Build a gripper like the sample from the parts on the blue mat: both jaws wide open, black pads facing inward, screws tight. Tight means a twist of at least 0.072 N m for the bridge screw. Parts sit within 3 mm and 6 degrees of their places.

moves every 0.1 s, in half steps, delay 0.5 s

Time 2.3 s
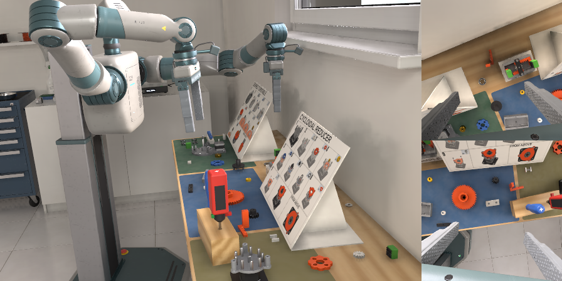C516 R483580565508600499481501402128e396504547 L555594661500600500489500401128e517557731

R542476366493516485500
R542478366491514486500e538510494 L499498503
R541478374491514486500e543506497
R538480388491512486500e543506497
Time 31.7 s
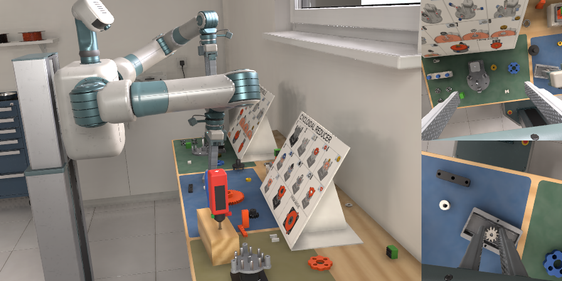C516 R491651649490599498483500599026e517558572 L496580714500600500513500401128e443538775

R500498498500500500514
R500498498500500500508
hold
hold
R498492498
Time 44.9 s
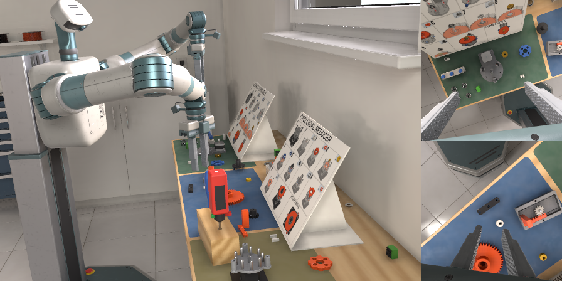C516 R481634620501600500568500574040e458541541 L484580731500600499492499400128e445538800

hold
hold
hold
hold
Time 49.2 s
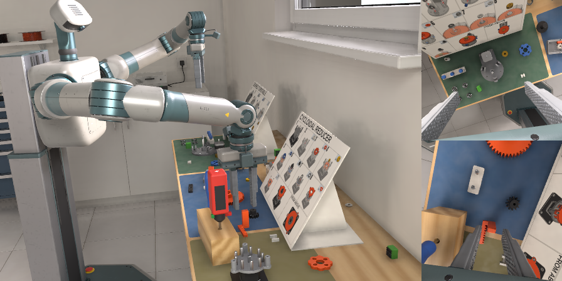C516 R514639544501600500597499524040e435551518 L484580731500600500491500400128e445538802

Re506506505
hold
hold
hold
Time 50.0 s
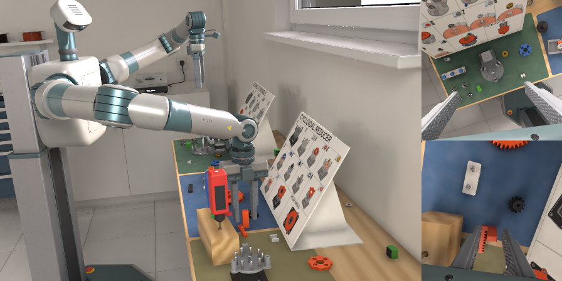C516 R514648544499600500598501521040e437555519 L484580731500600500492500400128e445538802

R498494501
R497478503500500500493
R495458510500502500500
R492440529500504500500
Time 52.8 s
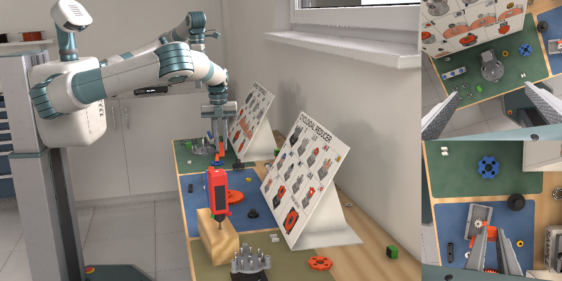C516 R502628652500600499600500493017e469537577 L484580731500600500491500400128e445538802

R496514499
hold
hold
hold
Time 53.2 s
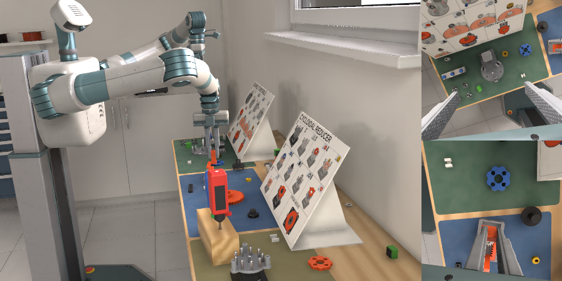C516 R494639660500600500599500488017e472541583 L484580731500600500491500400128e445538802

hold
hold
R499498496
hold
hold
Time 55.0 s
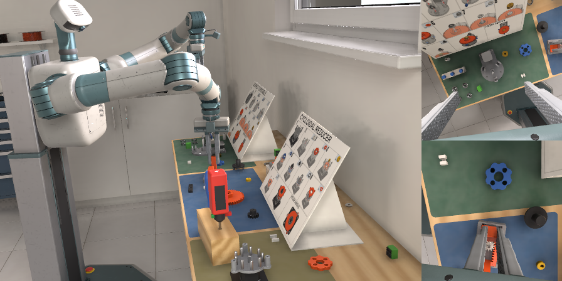C516 R494644660500600500599500486017e472544584 L484580731500600500491500400128e445538802

R498504499
hold
R498502499
hold
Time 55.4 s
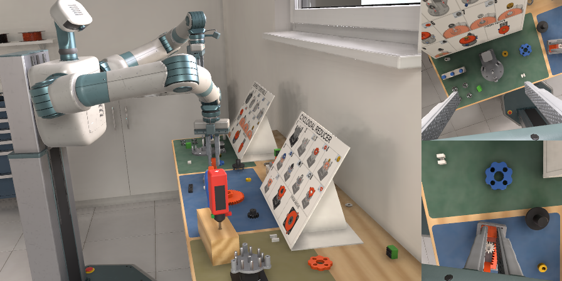C516 R494646660499600500599501486017e473546584 L484580731500600500491500400128e445538802

hold
R498500499500500500540
R498500499500500500540
R498500499502500499540
R498498499502500499527
hold
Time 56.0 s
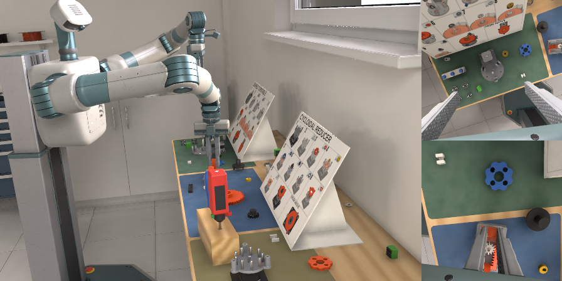C516 R494647660500600500599500486017e473546584 L484580731500600500492500400128e445538802

hold
R498488499
R498468499
R497452497
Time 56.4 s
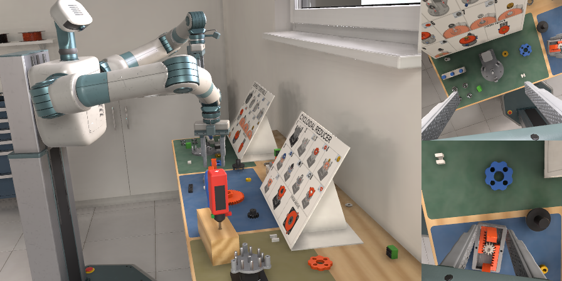C516 R494647660499600500599500486062e473547584 L484580731500600500491500400128e445538802

R493450491
R483456478500502500500
R469464457500506500500
R454466440500522500500e480466443
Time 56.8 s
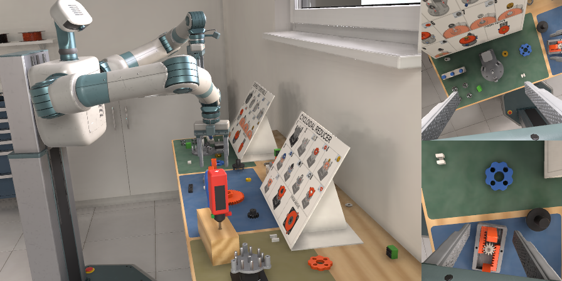C516 R494647660500600500599500486084e473547584 L484580731500600500491500400128e445538802

R442470427500544500500e472458433
R440476428500566500500
R445484433498578501500
R454494442499584502500
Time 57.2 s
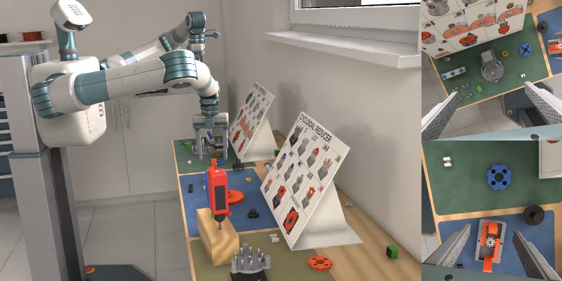C516 R493639659500600500599500486084e472542581 L484580731500600499491499400128e445538802

R462502448499584502500e481482462
R467510451501584502500
R472514452500584500500
R474522451500584500500
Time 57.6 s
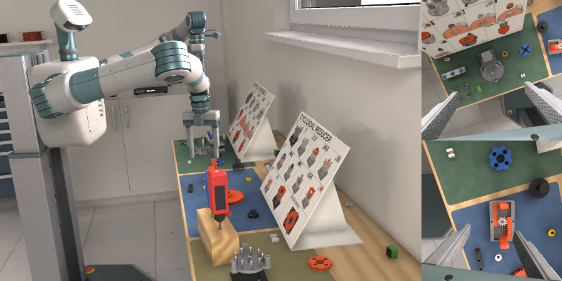C516 R484634647501600500593500464084e467534570 L484580731500600499491499400128e445538802

R475530449500584500500
R479542448501574502500e489522462
R483556447501556502500e491532463
R487560456500534500500e497536474
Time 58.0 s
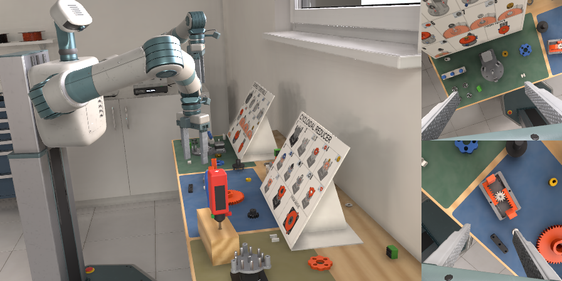C516 R477634638500600500563500423084e463531562 L484580731500600499491499400128e445538802

R493556469500516500500
R498538484
R498520494
hold
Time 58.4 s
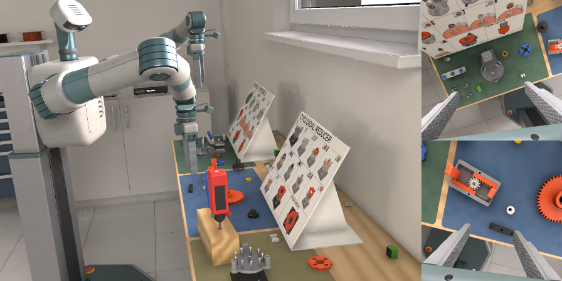C516 R473639629500600500518500402084e460532555 L484580731500600499491499400128e445538802

R498500499
hold
hold
R499508498
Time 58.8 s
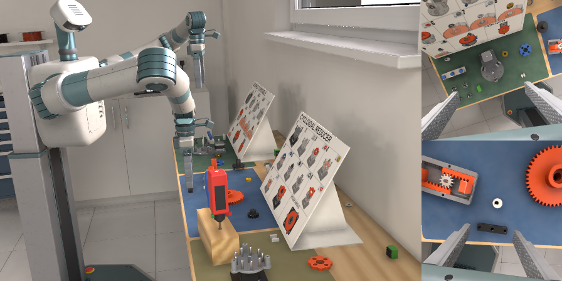C516 R472649623500600500502500400084e460538551 L484580731500600500491500400128e445538802

R502516499499502498500
R500522500
R500518500
R498512499
hold
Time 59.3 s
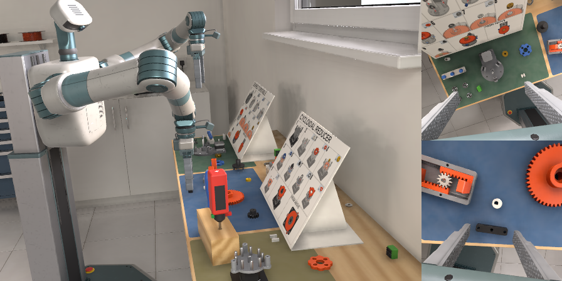C516 R471650623500600500502500400084e460539551 L484580731500600500491500400128e445538802

hold
hold
R498498499500500500475
hold
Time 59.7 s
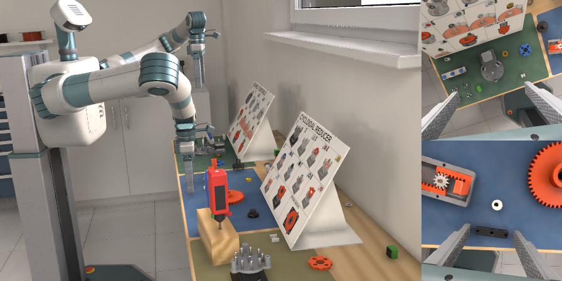C516 R472653623500600500501500400084e461541552 L484580731500600500491500400128e445538802

hold
hold
R499496498
R501482502500496500492
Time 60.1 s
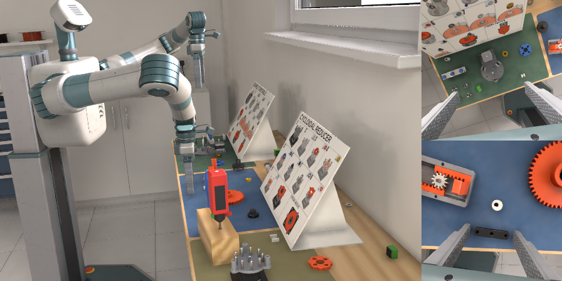C516 R472654623500600500501500400084e461542552 L484580731500600500491500400128e445538802

R504462505500488500500
R513444515500474500500
R522432525500458500500
R531430535500440500500e503456530
R535432542500428500500
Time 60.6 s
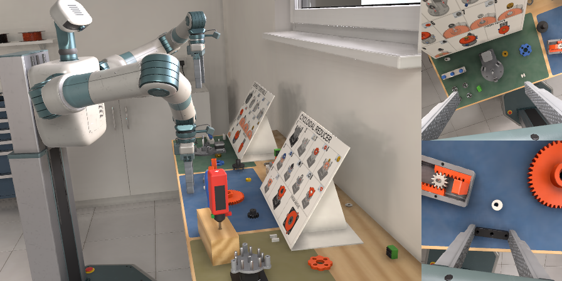C516 R472654623500600500501500400066e461542552 L484580731500600500491500400128e445538802

R537440548500422500500
R539450547500420500500
R541460549500420500500
R543466550500420500500e518502543
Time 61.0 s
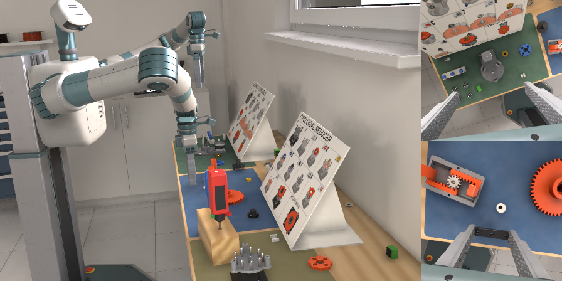C516 R474646625500600500515500401066e460537553 L484580731500600500491500400128e445538802

R543476550502422499500e522510546
R543488548502428499500e522516546
R535510542502438499500
R525532535500446500500
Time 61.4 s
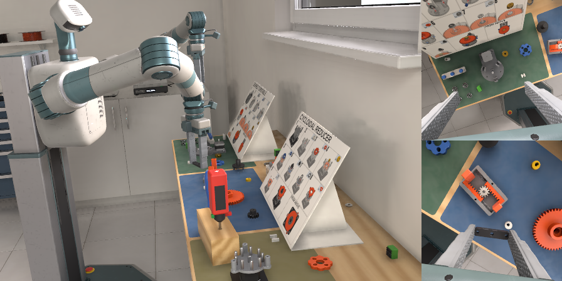C516 R481635634500600500558500418066e462531559 L484580731500600500491500400128e445538802

R512556526499456498500
R504572520501466498500
R499572511501478498500
R497558505502488499500e511536516
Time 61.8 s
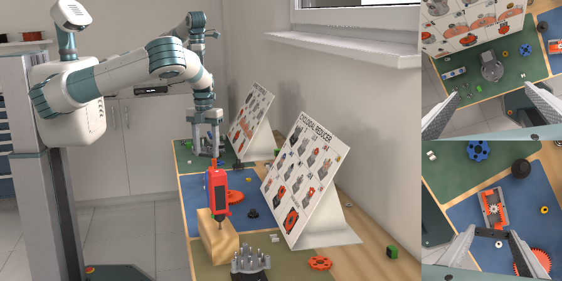C516 R489630643499600500589501454066e465532567 L484580731500600500491500400128e445538802

R496534501e506522507
hold
hold
hold
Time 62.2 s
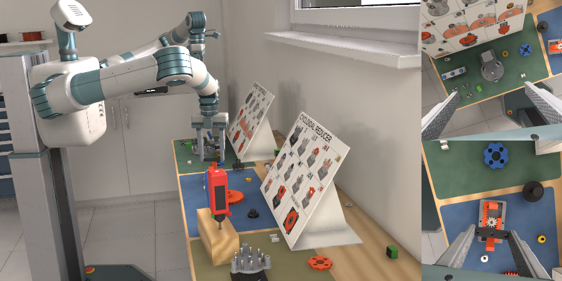C516 R492639648499600500598501482066e469540573 L484580731500600500491500400128e445538802

hold
R499502498499500498500
R499506496
R497508497
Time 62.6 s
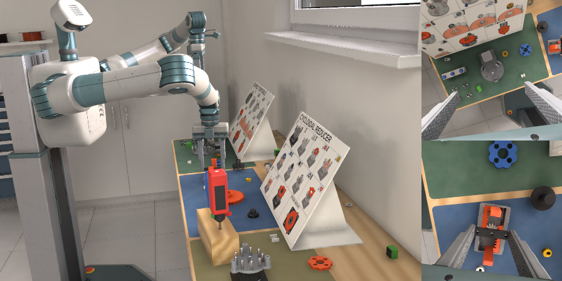C516 R492647649499600500599501487066e470545574 L484580731500600500491500400128e445538802

R497508497
R498506499
R499506498
R499508498
R498510499
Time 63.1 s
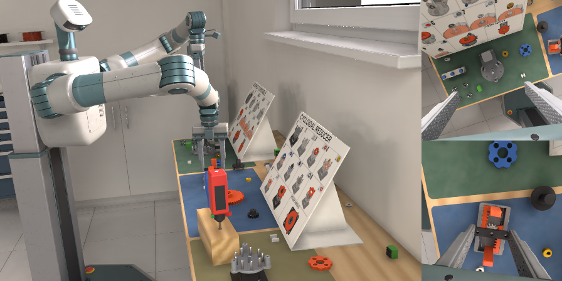C516 R492647649500600500599500487066e470545574 L484580731500600500491500400128e445538802

hold
hold
hold
hold
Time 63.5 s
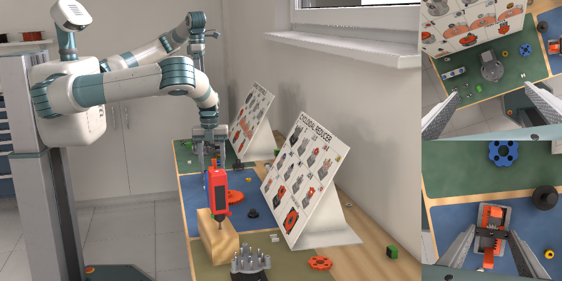C516 R492649649500600500599500487066e471546574 L484580731500600500491500400128e445538802

R499498498500500500514
R499500498500500500508
hold
R498498499
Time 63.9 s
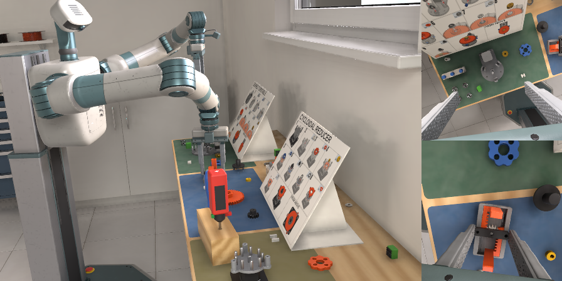C516 R492650649500600500599500487066e471547574 L484580731500600500491500400128e445538802

R498492499
R498484499
R494470495
R490454488
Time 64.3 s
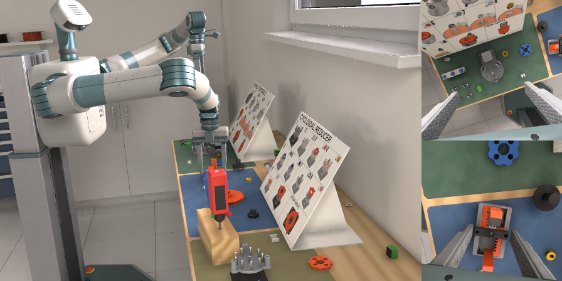C516 R492650649500600500599500487074e471547574 L484580731500600500491500400128e445538802

R489446468500504500500e484464467
R488446443500512500500e477462448
R492460413500520500500e468470426
R498478384500526500500e458480406
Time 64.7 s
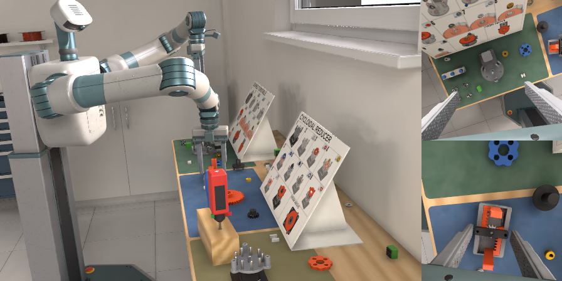C516 R492649649500600500599500487074e471547574 L484580731500600500491500400128e445538802

R503492364500530500500
R504498355500534500500
R506498353500536500500
R506500353498536501500e435506398
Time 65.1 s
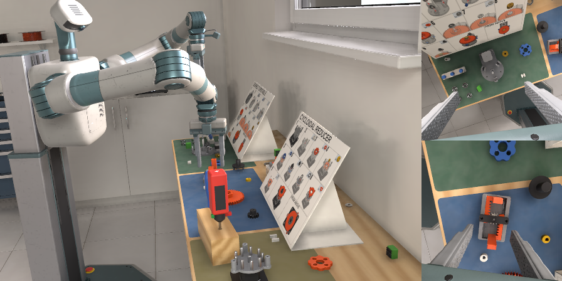C516 R491640642501600500599499483074e468541569 L484580731500600499491499400128e445538802

R506500353498536501500e431504403
R506500353498534501500e428506410
R505500351500534500500e426510415
R506500353500534500500
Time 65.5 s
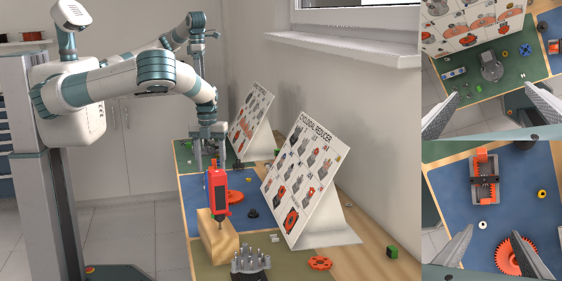C516 R491639622501600500595499467074e459538550 L484580731500600499491499400128e445538802

R506498363500538500500
R509498381498544501500
R512504405498540501500
R514520427498530501500e485514485
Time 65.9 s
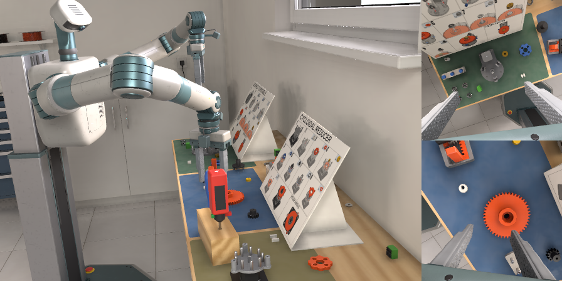C516 R493639593500600500584500445074e446539532 L484580731500600499491499400128e445538802

R513532451498518501500e496518493
R508538471e507514502
R502530487e507514502
hold
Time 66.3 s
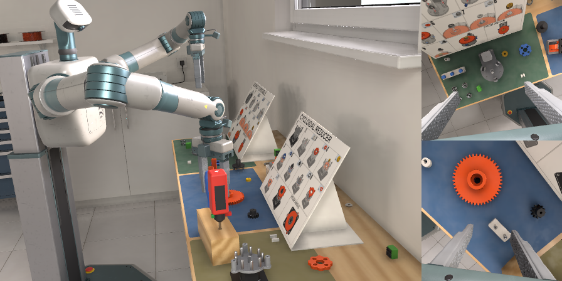C516 R494639569500600500568500427074e433542518 L484579730500600500491500400128e445538802

hold
hold
hold
hold
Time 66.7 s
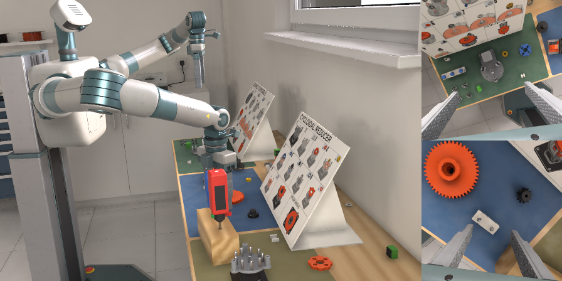C516 R496645561500600500559500420074e431545516 L484580731500600500492500400128e445538802

hold
R499498502
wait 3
R499506502500498500460
R497512505502498499460
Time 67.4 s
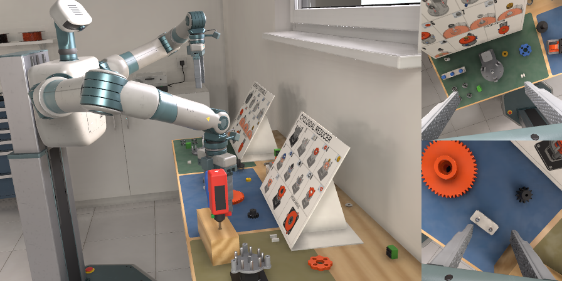C516 R496646560500600500560500420074e431545516 L484580731500600500491500400128e445538802

R497520503502500499469
R496522501
hold
R498506501
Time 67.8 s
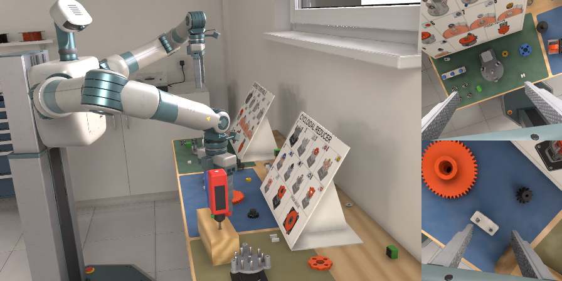C516 R496646561500600500560500420074e432545516 L484580731500600500491500400128e445538802

hold
hold
hold
hold
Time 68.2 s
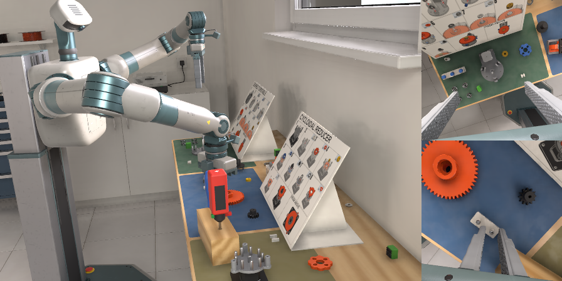C516 R496649561500600500560500420025e432547516 L484580731500600500491500400128e445538802

R498500501500498500476
hold
hold
hold
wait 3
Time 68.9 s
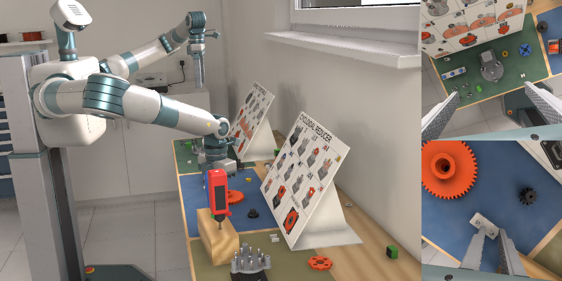C516 R496650561500600500560500420025e432548516 L484580731500600500491500400128e445538802

hold
R498490501
R498478501
R498464501
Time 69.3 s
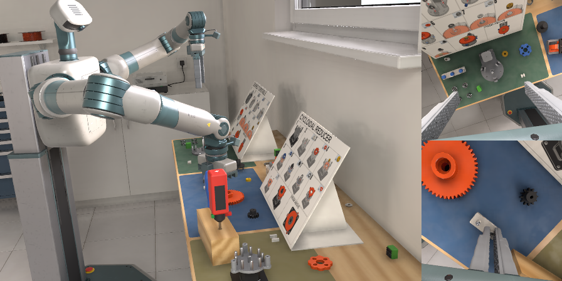C516 R496650561500600500560500420008e432548516 L484580731500600500491500400128e445538802

R497450503
R494444514
R485464534e507478510
R478470562e521476521
R470468592500496500500e530470531
R463464619500492500500
R460464636500488500500
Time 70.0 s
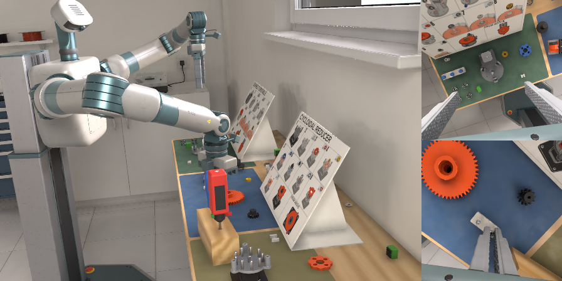C516 R496646561500600501560501420008e431546516 L484580730500600500491500400128e445538802

R463466646500484500500e567470572
R466470651501482502500e574470585
R471474654501480502500e578472596
R476478655501482502500e578478606
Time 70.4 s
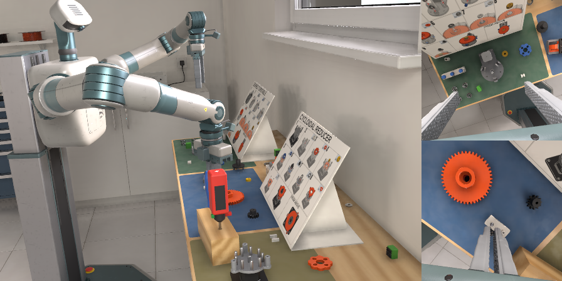C516 R494641568500600500560500420008e433541518 L484580730500600500491500400128e445538802

R482486655502484499500e577488617
R490494655502486499500e573492625
R496500651502486499500
R500506646502488499500
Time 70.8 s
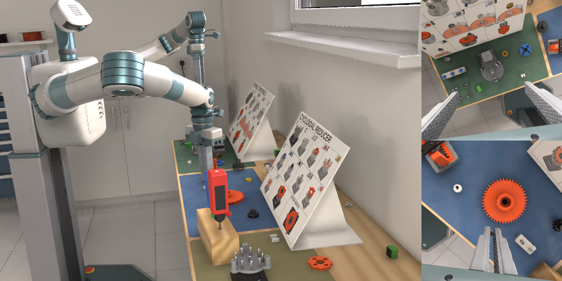C516 R487634596501600499568499426008e444535530 L484580731500600500492500400128e445538802

R502520624502490499500
R502542593502494499500e540534588
R500558556502496499500e529542558
R499560525e520542532
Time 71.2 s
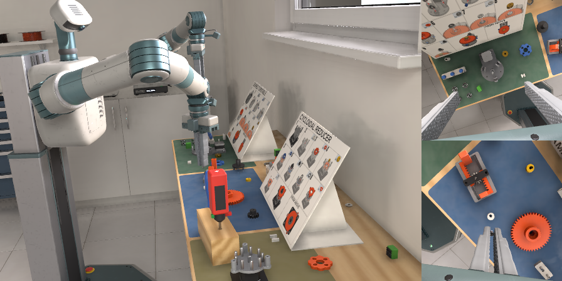C516 R484631620500600499574499433008e457532550 L484580731500600500491500400128e445538802

R500548506e512536513
Re506520505
hold
R498498499
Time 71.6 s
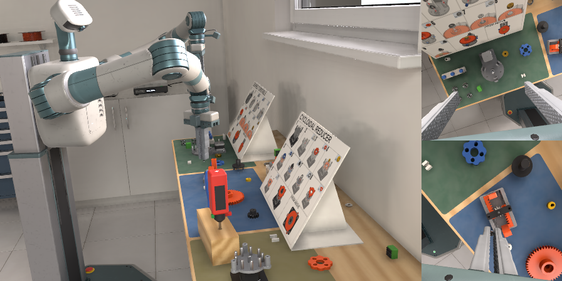C516 R485635647500600499579499439008e467535571 L484580731500600500492500400128e445538802

hold
hold
hold
hold
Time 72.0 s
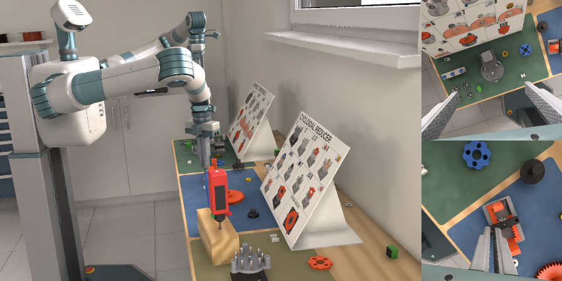C516 R485644650500600500579500439008e470540575 L484580731500600500491500400128e445538802

R499498496
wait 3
R499502496
R499506496
R501508496
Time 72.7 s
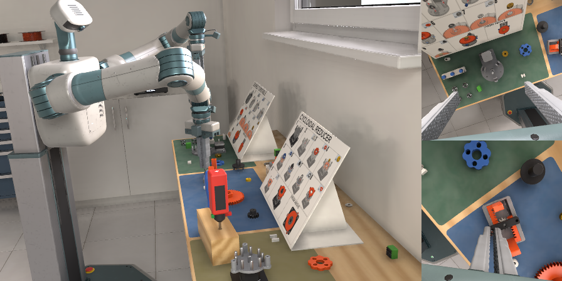C516 R485644650500600500579500439008e470540575 L484580731500600500492500400128e445538802

R499508498
R499508498
R498508499
hold
hold
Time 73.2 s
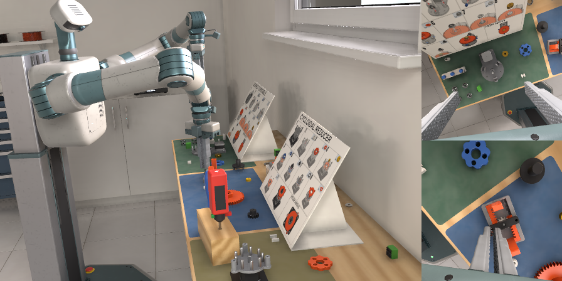C516 R485645650500600500579500439008e470541574 L484580731500600500491500400128e445538802

hold
R498496499
R498492499
hold
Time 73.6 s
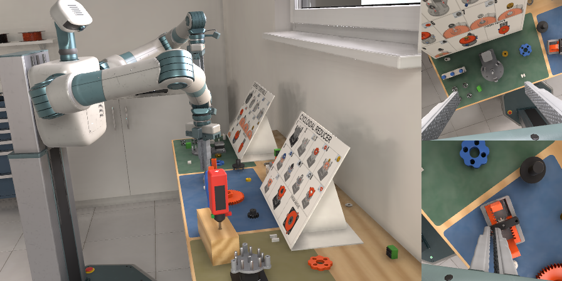C516 R486646649500600500579500439008e470542575 L484580731500600500491500400128e445538802

R497498497
R495504497
R497508497
R498506499
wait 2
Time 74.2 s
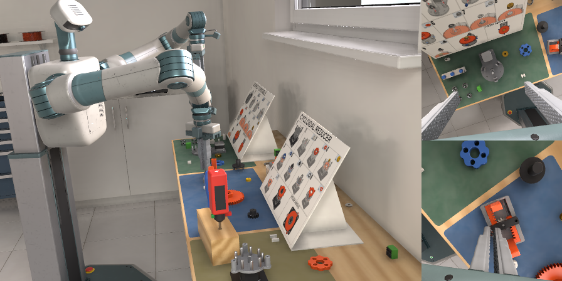C516 R486645649500600500579500439008e470541574 L484580731500600500492500400128e445538802

R498496499
R498492499
R500492500
R501498502
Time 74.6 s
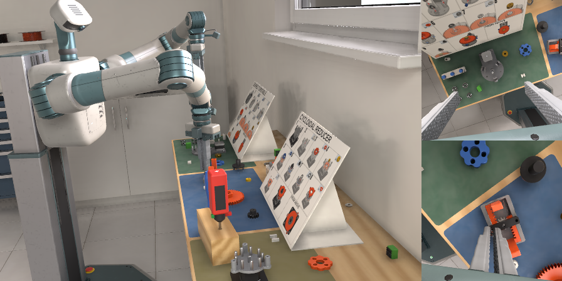C516 R485646649500600500579500439008e470542574 L484580731500600500491500400128e445538802

R501504502
R498508501
hold
hold
hold
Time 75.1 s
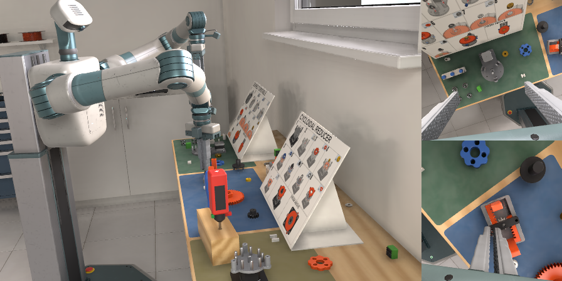C516 R485645649500600500579500439008e470541574 L484580731500600500492500400128e445538802

R498502499
R499506498
R499508498
R499508498
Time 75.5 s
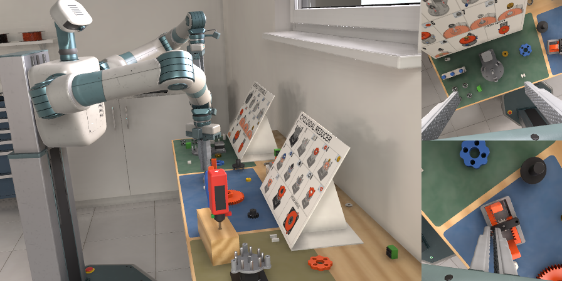C516 R486647650500600500579500439008e470542575 L484580731500600500491500400128e445538802

hold
hold
R498500499
R498498501
